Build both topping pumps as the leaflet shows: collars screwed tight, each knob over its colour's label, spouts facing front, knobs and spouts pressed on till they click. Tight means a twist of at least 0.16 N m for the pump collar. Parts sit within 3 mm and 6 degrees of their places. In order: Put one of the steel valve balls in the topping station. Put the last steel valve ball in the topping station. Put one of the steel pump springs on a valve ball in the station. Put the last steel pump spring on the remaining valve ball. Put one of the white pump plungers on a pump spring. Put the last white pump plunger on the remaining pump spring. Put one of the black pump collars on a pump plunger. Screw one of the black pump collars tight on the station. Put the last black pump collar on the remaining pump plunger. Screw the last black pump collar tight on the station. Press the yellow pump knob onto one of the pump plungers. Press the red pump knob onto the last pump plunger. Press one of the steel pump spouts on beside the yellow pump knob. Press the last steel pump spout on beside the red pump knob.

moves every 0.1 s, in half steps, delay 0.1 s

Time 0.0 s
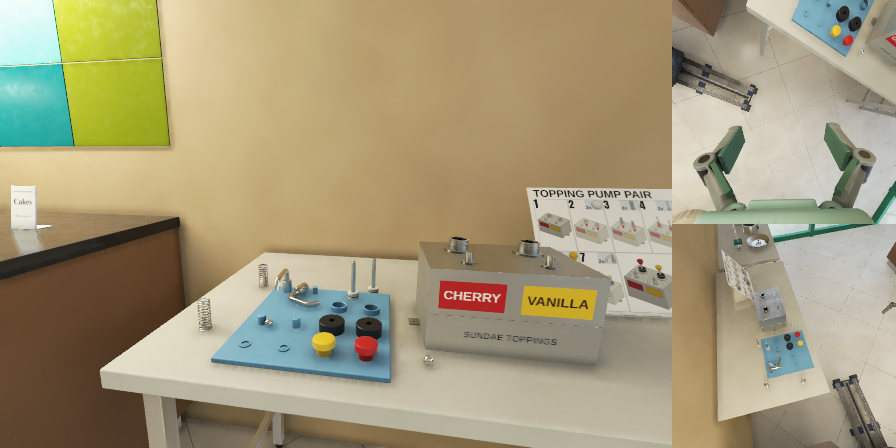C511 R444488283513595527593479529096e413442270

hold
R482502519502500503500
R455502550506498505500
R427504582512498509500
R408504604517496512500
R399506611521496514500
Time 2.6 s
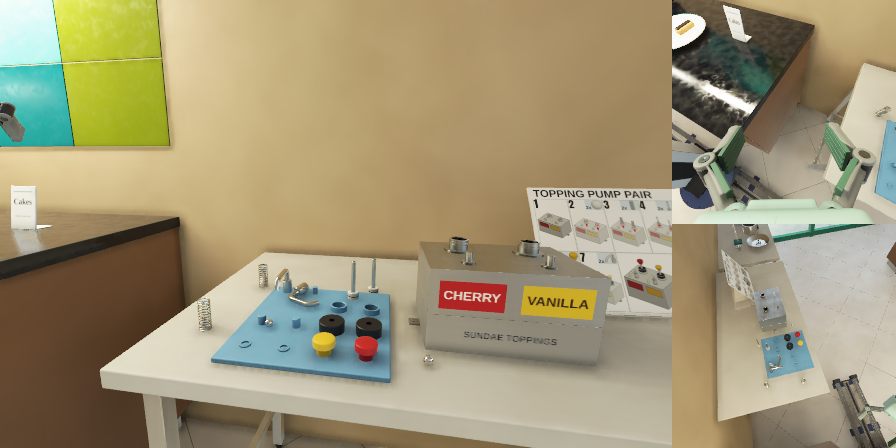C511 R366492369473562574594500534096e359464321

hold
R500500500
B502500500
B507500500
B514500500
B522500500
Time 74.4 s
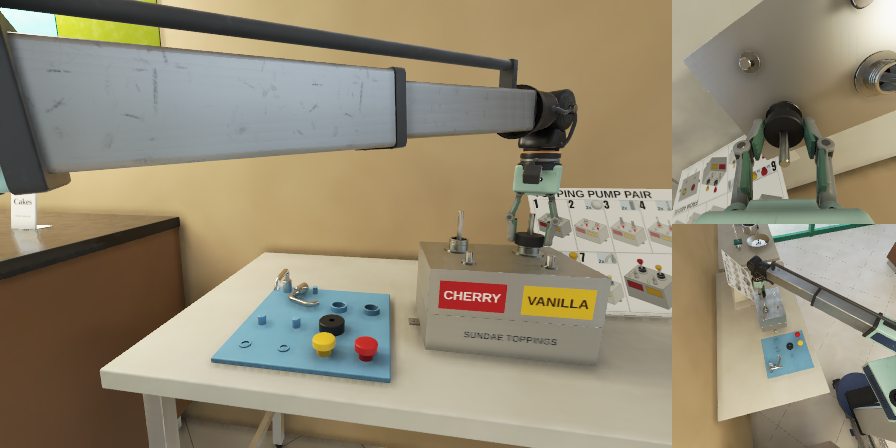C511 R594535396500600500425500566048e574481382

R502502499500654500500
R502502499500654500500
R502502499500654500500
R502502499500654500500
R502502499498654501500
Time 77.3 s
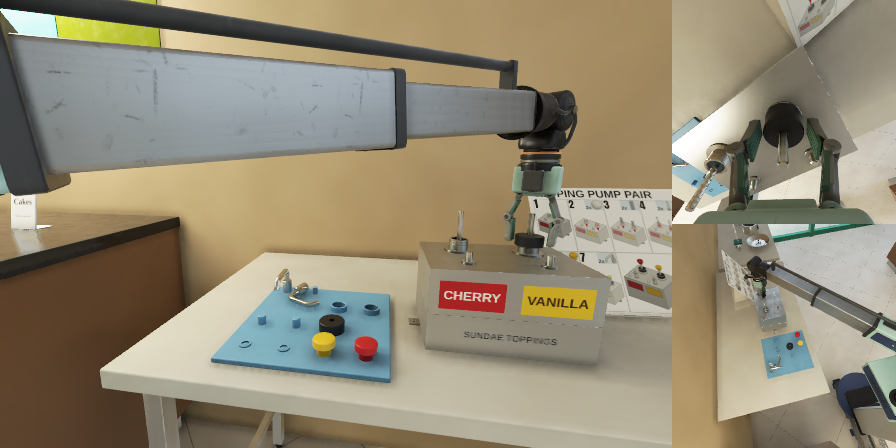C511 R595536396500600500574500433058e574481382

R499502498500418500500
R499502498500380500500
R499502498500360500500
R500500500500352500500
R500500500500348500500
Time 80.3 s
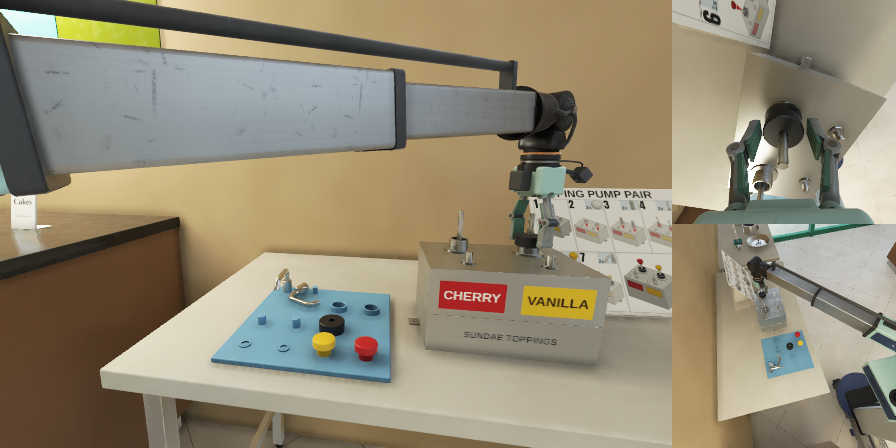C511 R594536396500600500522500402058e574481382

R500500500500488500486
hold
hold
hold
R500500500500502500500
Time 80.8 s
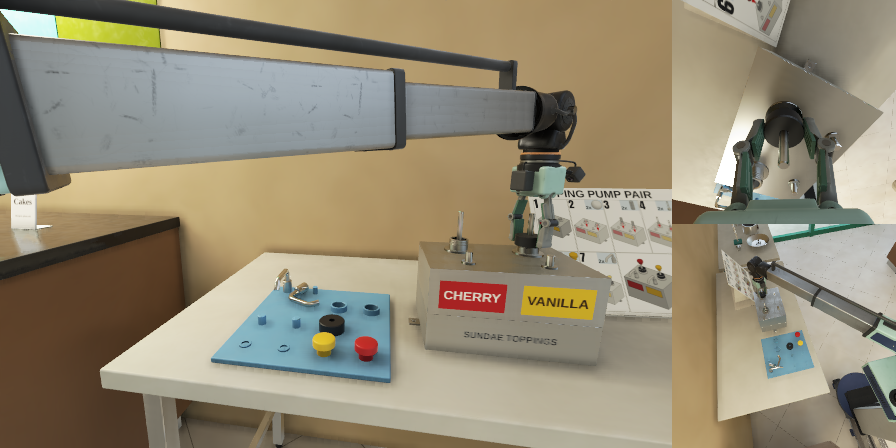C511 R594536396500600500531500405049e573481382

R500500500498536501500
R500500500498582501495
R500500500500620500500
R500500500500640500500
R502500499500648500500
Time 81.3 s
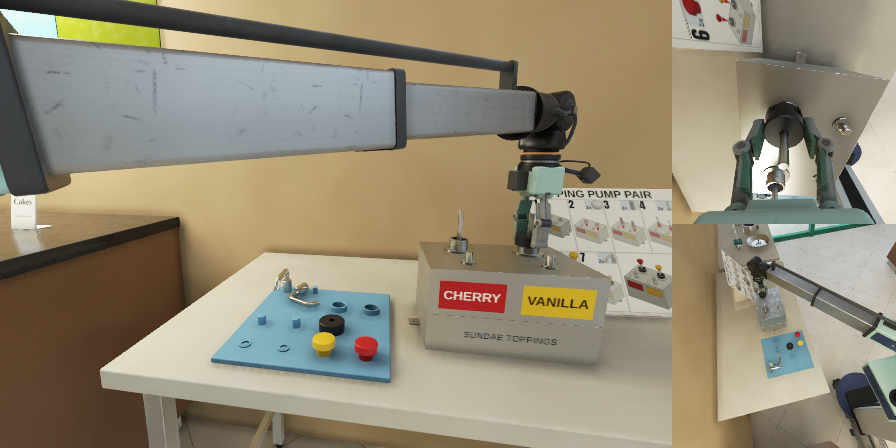C511 R594536396500600500489500401048e574481382

R502500499498652501500
R502500499498654501500
R500500500498654501500
R500500500498654501500
R500500500498652501500
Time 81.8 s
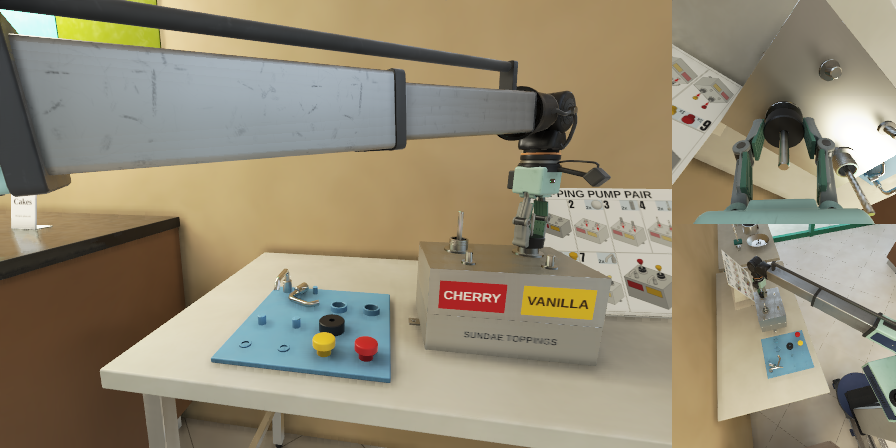C511 R594536396500600501410500457048e574481382

R500500500498652501500
R502500499498652501500
R500500497498654501500
R499500498500654500500
R499500498500654500500
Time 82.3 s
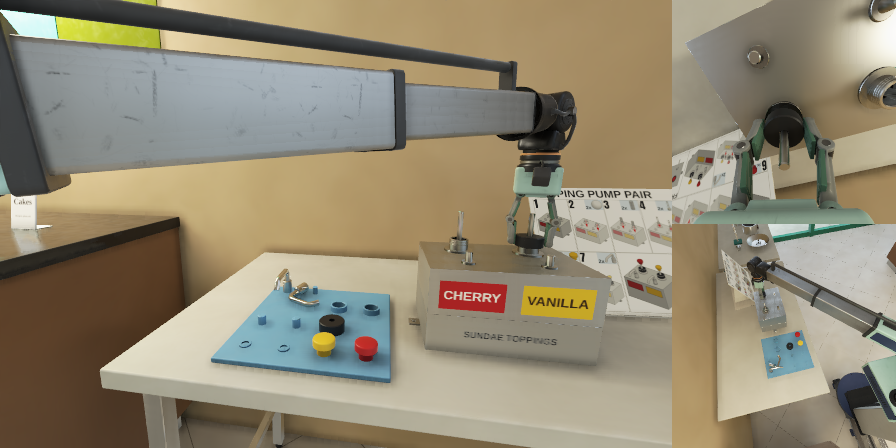C511 R594536396500600500416500555048e574482382

R499500498500654500500
R499500498500652500500
R499500498500652500500
R499500498500652500500
R500500500500654500500
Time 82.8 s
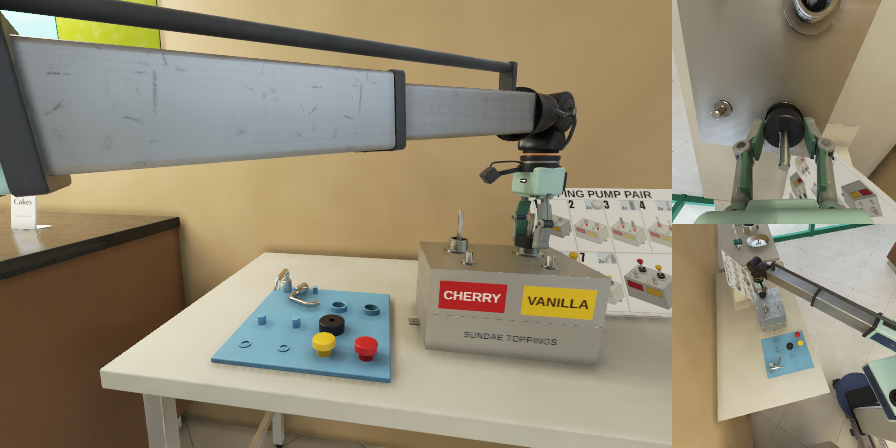C511 R594536396500600500503500600048e574482382

R500500500500654500500
R500500500500654500500
R500500500500654500500
R500500500500654500500
R500500500500654500500
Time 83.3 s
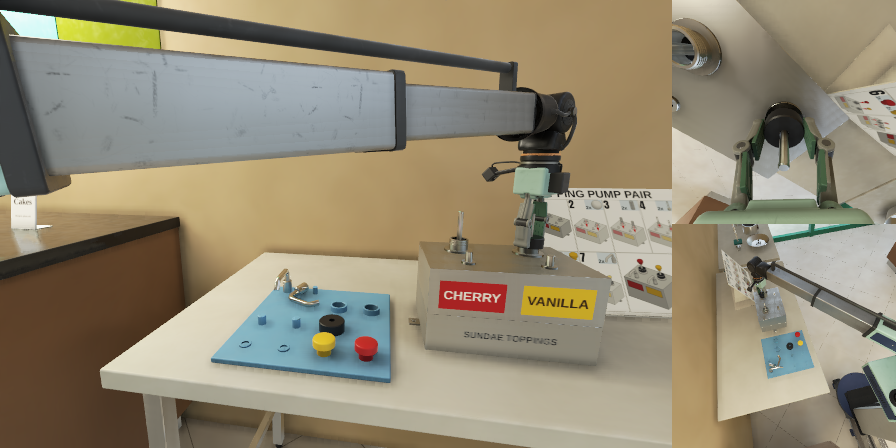C511 R594536396500600500588500548048e574482382

R500500500500652500500
R500500500500652500500
R500500500500650500500
R500500500500616500500
R500500500500572500500
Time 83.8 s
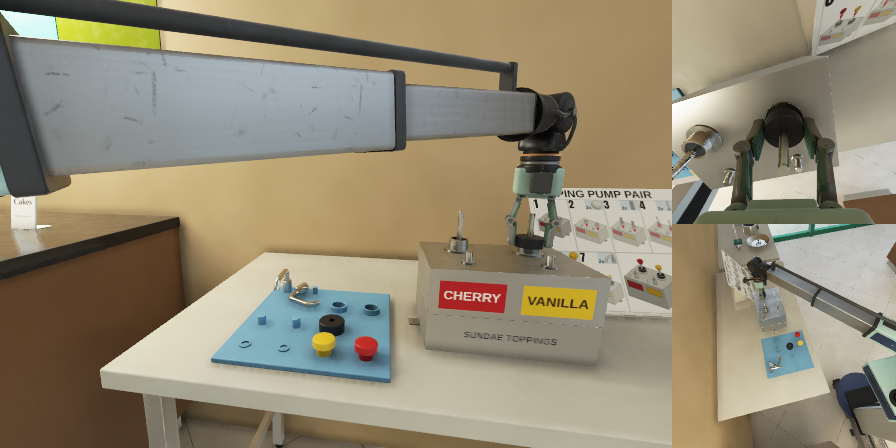C511 R594536396500600500587500451048e574482382

hold
hold
hold
hold
R500500500500500500510
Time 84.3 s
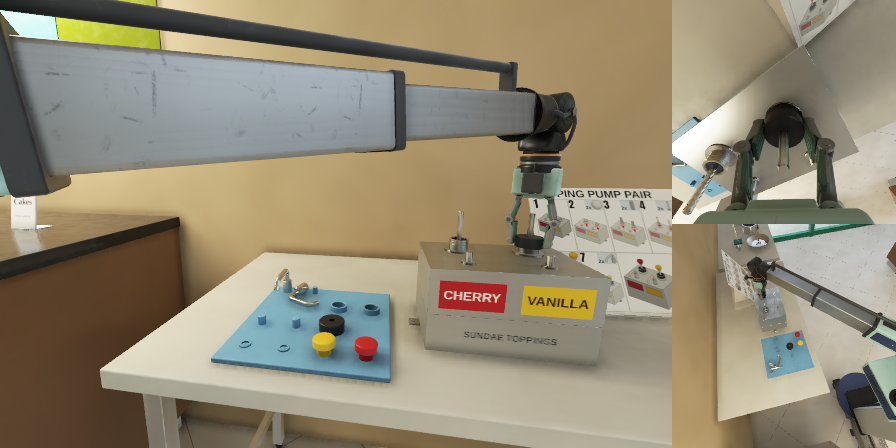C511 R594536396500600500574500433048e574482382

hold
hold
hold
R500500500500498500500
R500500500500464500500
R500500500500420500500
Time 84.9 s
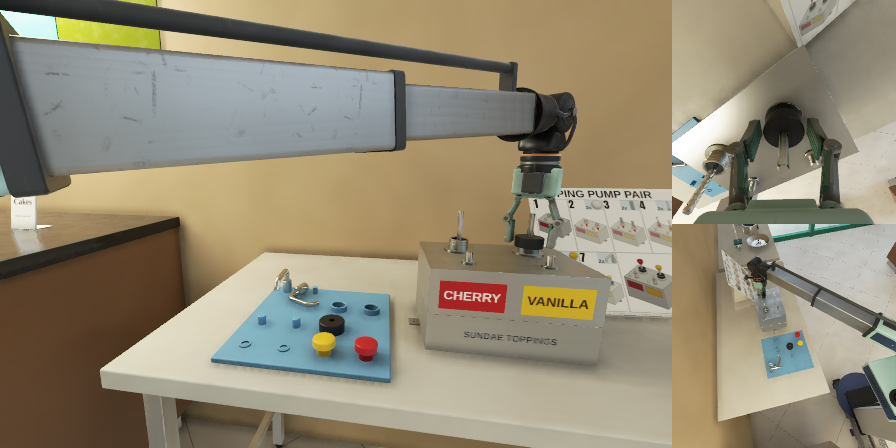C511 R594536396500600500575500433059e574482382

R500500500500380500500
R500500500500360500500
R500500500500352500500
R500500500500348500500
R500500500500346500500
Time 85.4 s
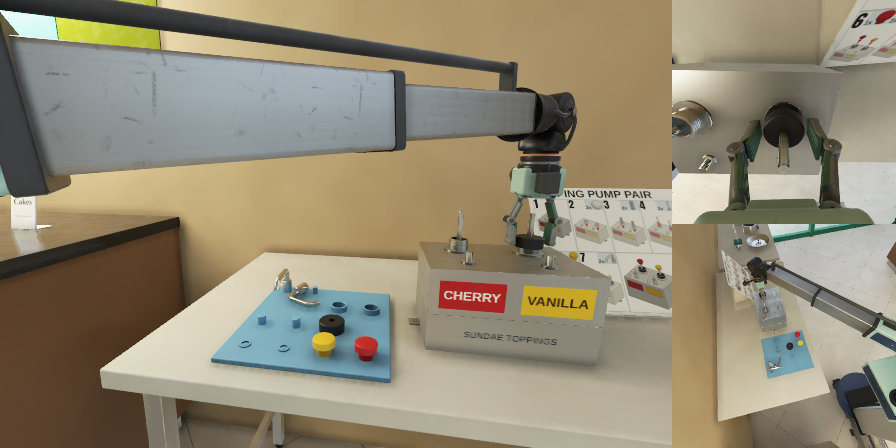C511 R594536396500600500600500498059e574482382

R500500500500346500500
R500500500500348500500
R500500500500348500500
R500500500500348500500
R500500500500346500500
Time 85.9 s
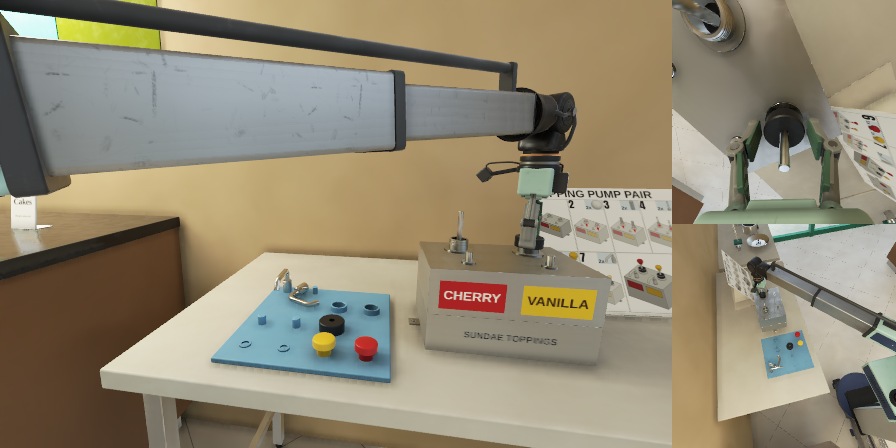C511 R594536396500600500553500585059e574482382

R500500500500346500500
R500500500500346500500
R500500500500348500500
R500500500500348500500
R500500500500348500500
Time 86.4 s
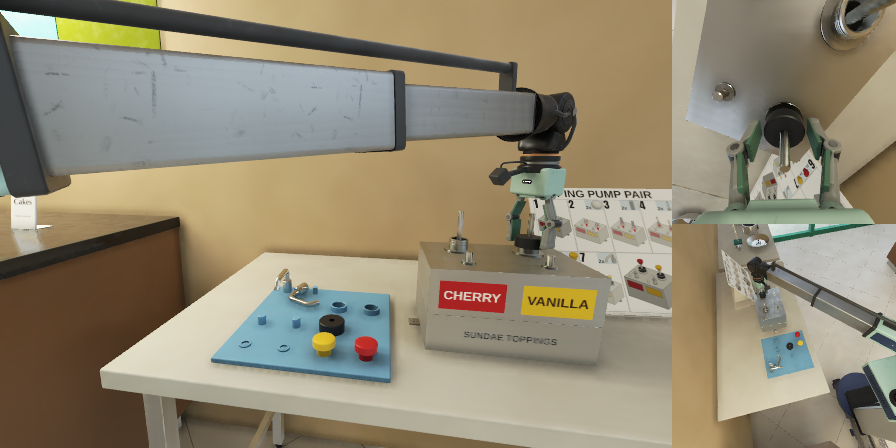C511 R594536396500600500455500589059e574482382

R500500500500346500500
R500500500500346500500
R500500500500346500500
R500500500500348500500
R500500500500348500500
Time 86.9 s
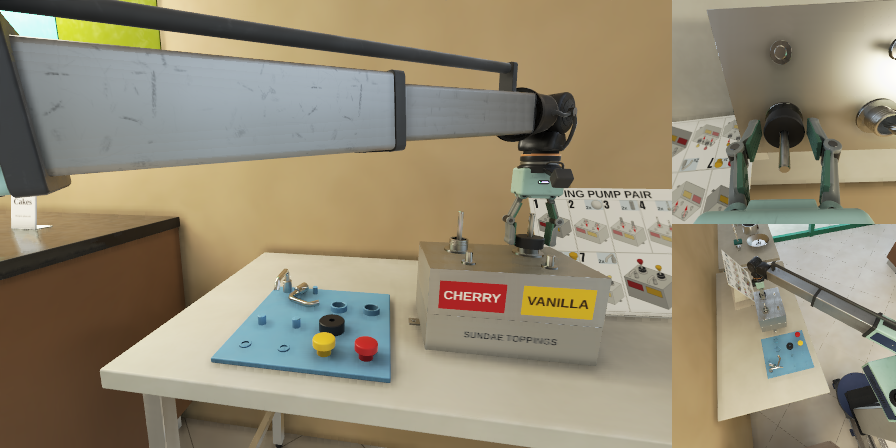C511 R594536396500600500400500507059e574482382

R500500500500348500500
R500500500500346500500
R500500500500346500500
R500500500500346500500
R500500500500348500500
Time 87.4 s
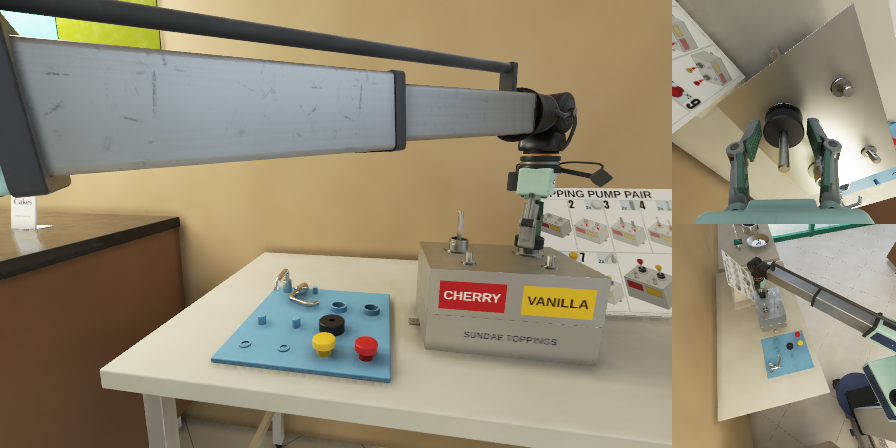C511 R594536396500600500442500418059e574482382

R500500500500350500500
R500500500500384500500
R500500500500428500500
hold
R500500500500488500486
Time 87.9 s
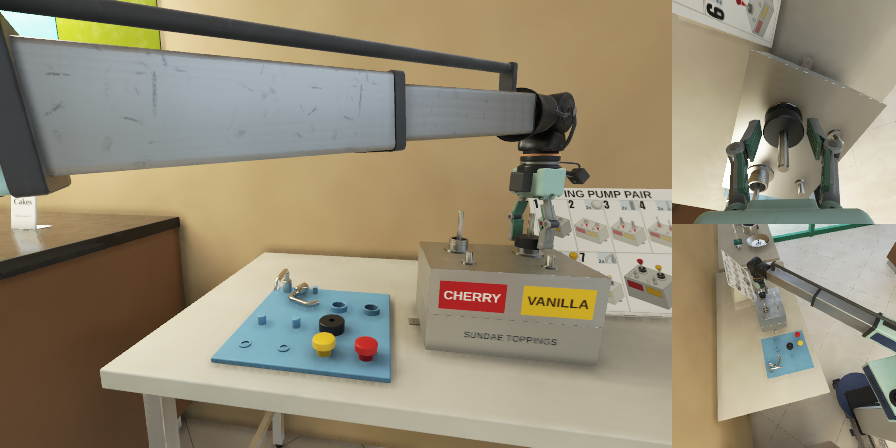C511 R594536396500600500526500403059e574482383

hold
hold
hold
R500500500500504500500
R500500500500538500500
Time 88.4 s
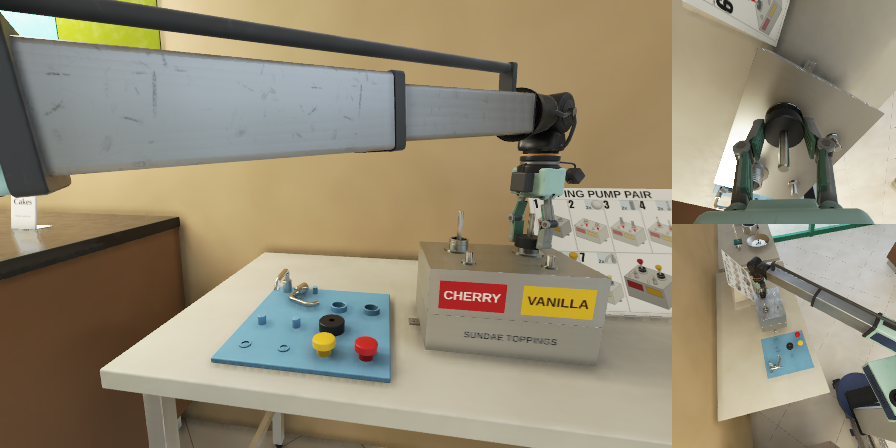C511 R594536396500600500531500405048e574482383

R500500500500582500495
R500500500500620500500
R500500500500640500500
R500502500500648500500
R500502500500652500500
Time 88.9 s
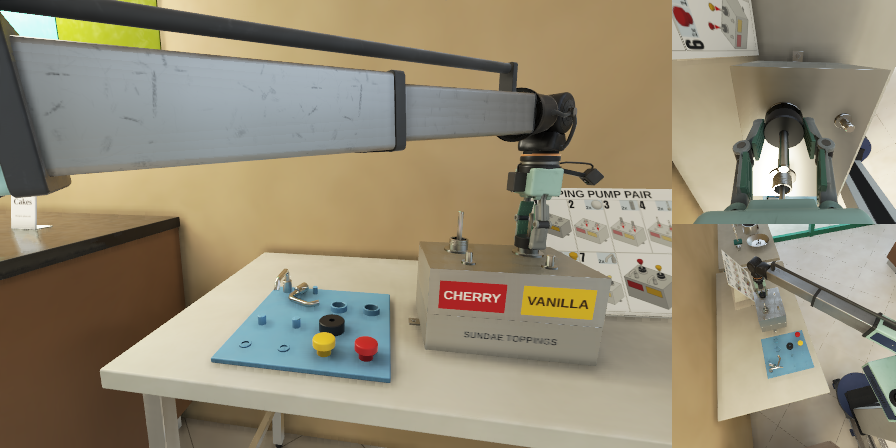C511 R594537396500600500480500402048e574482382

R500502500500652500500
R500502500500652500500
R500502500500652500500
R500502500500654500500
R500502500500654500500
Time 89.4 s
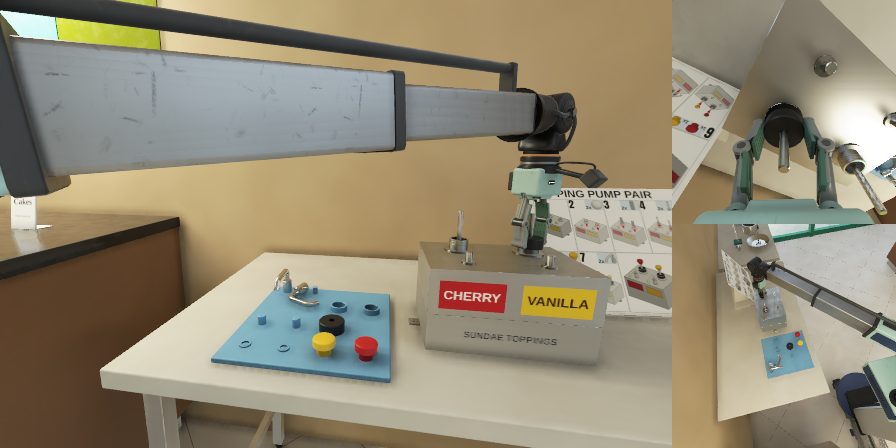C511 R594537396500600500406500466048e574482382

R500502500498654501500
R500502500498654501500
R500502500498654501500
R500502500500652500500
R500502500500652500500
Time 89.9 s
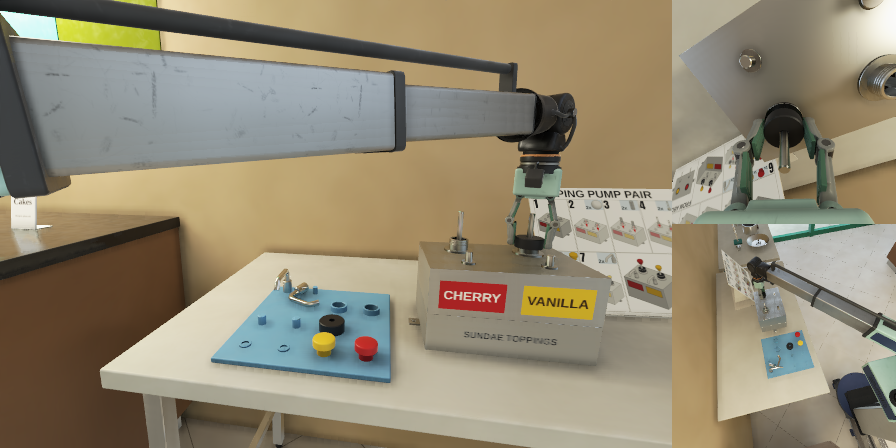C511 R594537396500600500423500563048e574482382

R500502500500652500500
R500502500500654500500
R500502500500654500500
R500502500500654500500
R500502500500654500500
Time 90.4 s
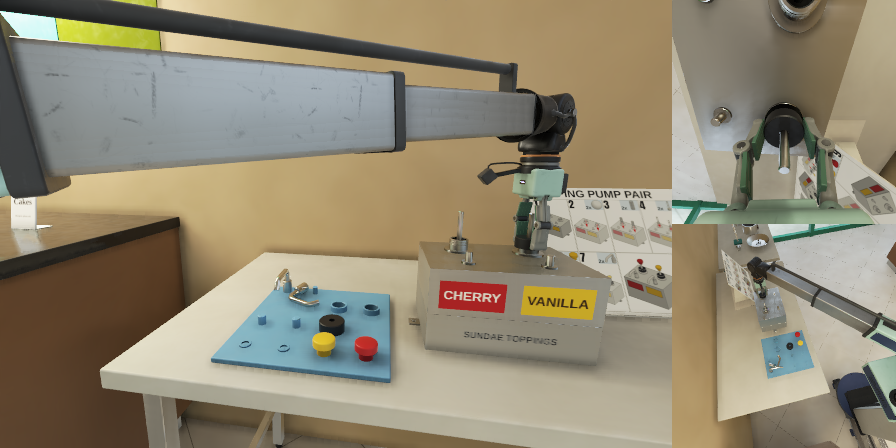C511 R594537396500600500514500599048e574482382

R500502500500654500500
R500502500498652501500
R500502500498652501500
R500502500500652500500
R500502500498654501500
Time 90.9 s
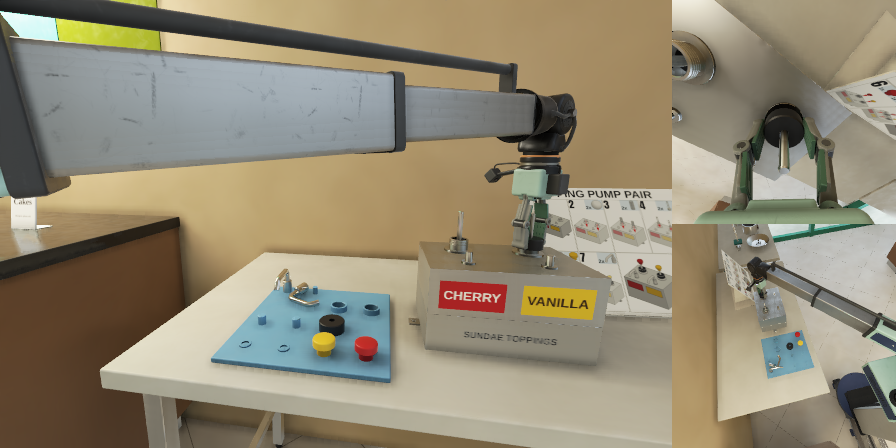C511 R594537396500600500592500539048e574482382

R500502500498654501500
R500502500498650501500
R500500500500616500500
R500500500500572500500
hold
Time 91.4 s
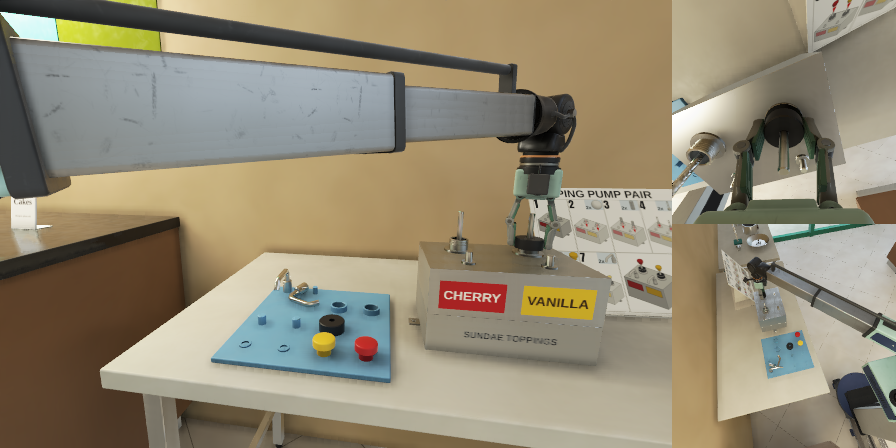C511 R594537396500600500583500445048e574483383

hold
hold
hold
R500500500500500500510
hold
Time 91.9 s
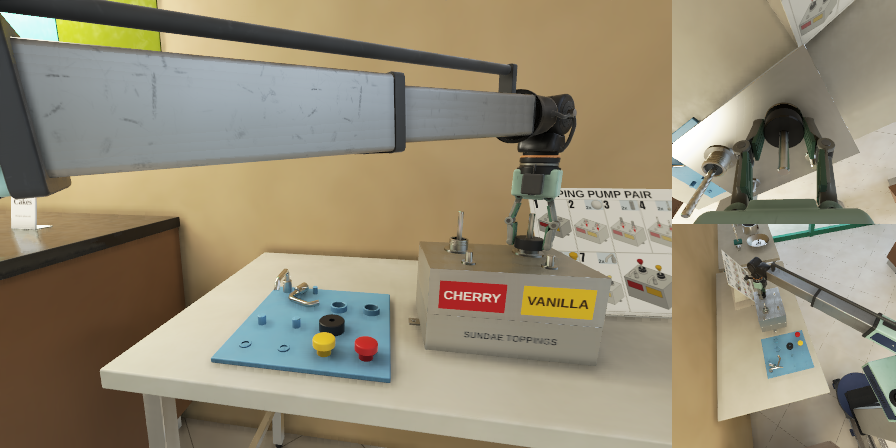C511 R594537396500600500574500433048e574483382

hold
hold
R500500500500498500500
R500500500500464500500
R500500500500418500500
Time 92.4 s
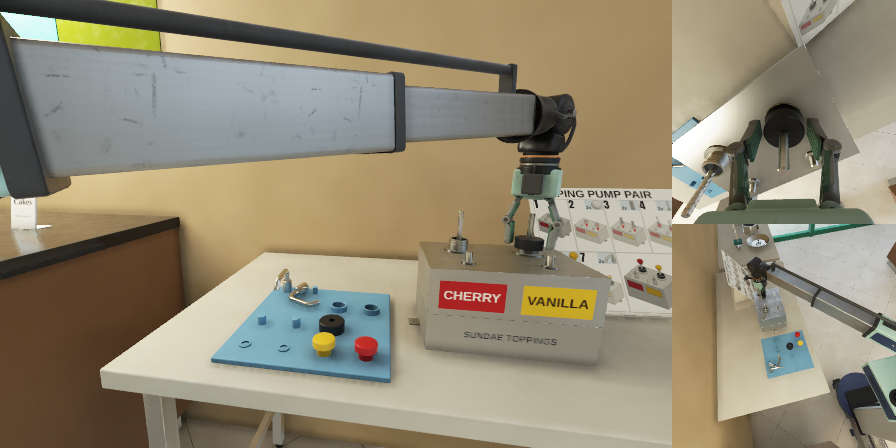C511 R594537396500600500575500433058e574483382

R500500500500380500500
R500500500501358502500
R500500500501352502500
R500500500500348500500
R500500500500346500500
